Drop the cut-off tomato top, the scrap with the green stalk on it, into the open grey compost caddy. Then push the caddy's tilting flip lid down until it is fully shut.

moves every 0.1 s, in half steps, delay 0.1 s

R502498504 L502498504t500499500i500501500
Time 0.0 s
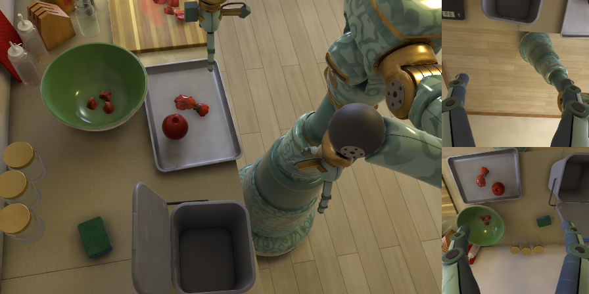C564 R510646369500600500517500401083t500451596i500549597e542615423 L554650307500600500483500599083t500550596i500451597e615619295

R503498511 L508510502t500490500i500512500
R504500525 L515526502t500488500
R503500534 L528552500t500491502i500509502
R503498539 L539578500t500480501i500529499
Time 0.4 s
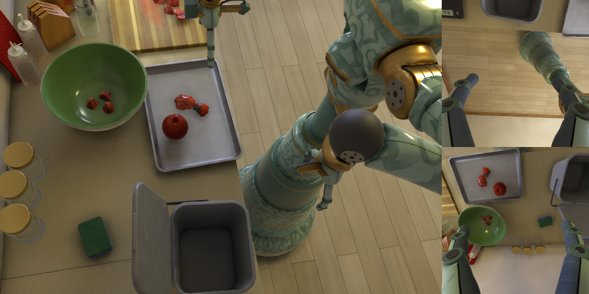C564 R510646372500600500517500401083t500451596i500549597e541615425 L556654306500600500483500599067t500540597i500461597e616621294

R502498536 L540592503t500500499i500502499e531580474
R501498533 L536594510499504502500i500497498e535534495
R501498533 L534596518499506502500t500506499i500496499e538500506
R504498537 L529602533501508503500t500502499i500493499
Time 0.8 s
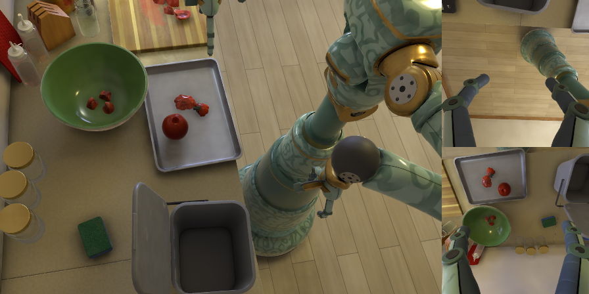C564 R509646378500600500517500401083t500450596i500549597e541614432 L563673307499600500485500599058t500537597i500468597e623634290

R503500539 L517606550502512504500
R501500538 L502600568503518506500
R499500537 L485588584504522509500
R501498538e503496530 L472572595504524509500
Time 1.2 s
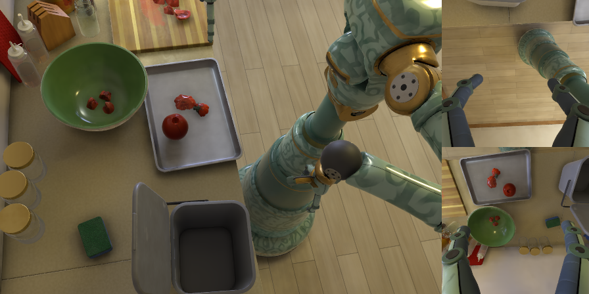C564 R509646386500600500517500401083t500450596i500549597e541614439 L565695319496600502496498600062t500537596i500464597e623639289

R503498539e506496529 L461556602503524511500e410688512
R504498537e505498526 L452540609503526511500e395666540
R502498532 L447530613503528511500
R502500520 L446528612503528511500
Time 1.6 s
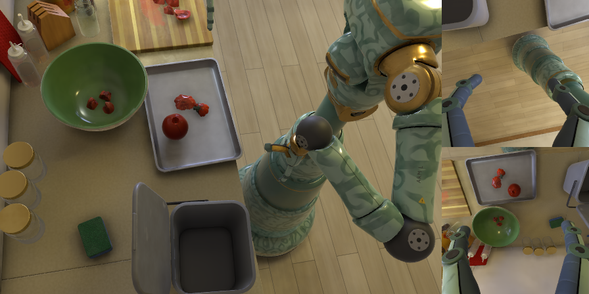C564 R509646393500600500517500401083t500450596i500549597e542613446 L555707340489599506515496599062t500537596i500463597e604674290

L446528612503528511500e399562568
L445528609505528512500e407540571
L445528609505528512500
L447528610505526512500
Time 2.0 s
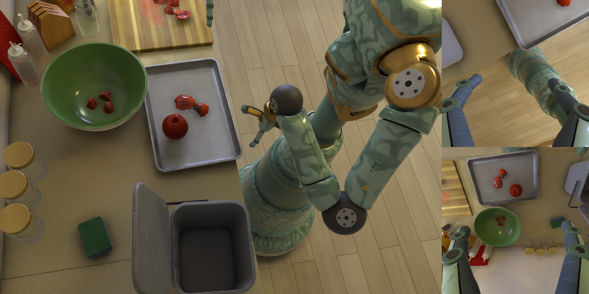C564 R509646394500600500517500401083t500450596i500549597e542614448 L543713363483598511535495594062t500537596i500463597e583689305

L447526610503526511500
L446526607503528511500
R503498502 L446528607505528512500
L447534606505526512500
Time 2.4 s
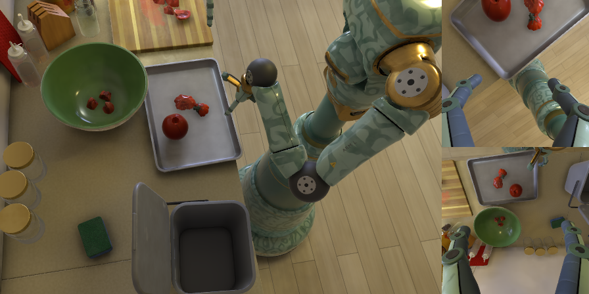C564 R509646394500600500517500401083t500450596i500549597e542614448 L531719387478596518553497585062t500537596i500463597e569695323

L449542602503526511500
L453560591504524509500e482510582
L460576576505520508500e495516576
L473590554503514506500
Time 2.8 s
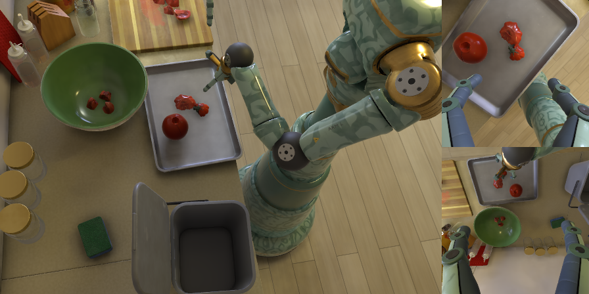C564 R509646395500600500517500401083t500450596i500549597e542613448 L519730408475594525568499573063t500537596i500463597e562696341

L485590533501508505500
L495572513
L501548503
L503522499500500500500
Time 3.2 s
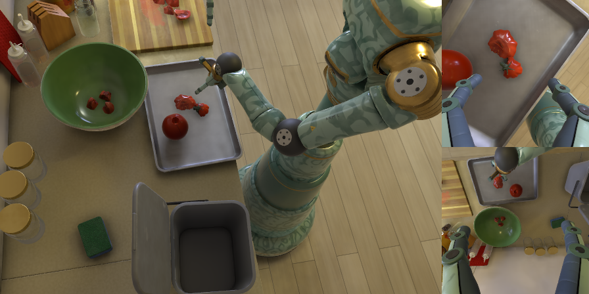C564 R509646395500600500517500401083t500450596i500549597e542613448 L516747415474593527572500570063t500537596i500463597e563700351

hold
hold
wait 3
R505498499 L504496498
hold
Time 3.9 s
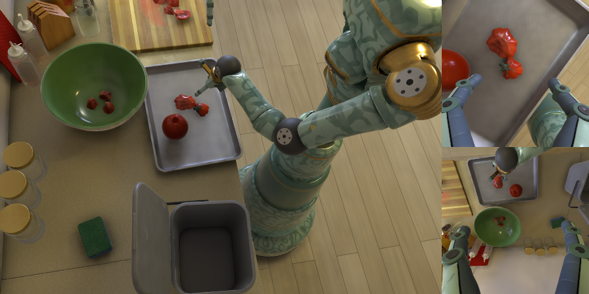C564 R509646395500600500517500401083t500450596i500549597e542613448 L516749415474593527572500570063t500537596i500463597e564700352

R505498499
R505498499
hold
L504500498
R504510498e477546500 L504510498e489500496
R504528498e461592500 L503526499e477506491
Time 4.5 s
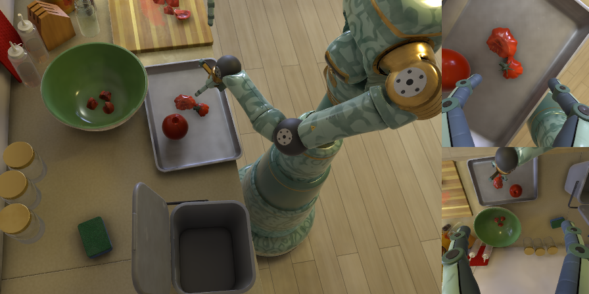C564 R510646395500600500517500401083t500450596i500549597e542613448 L516749414474593527572500570063t500537596i500463597e564700351

R500544500e461612495 L500542500e475516492
R502548501e468610491 L503548499e480522495
R504548500e474600489 L503548499e483524497
R505542499e484576488 L504540500e485524498
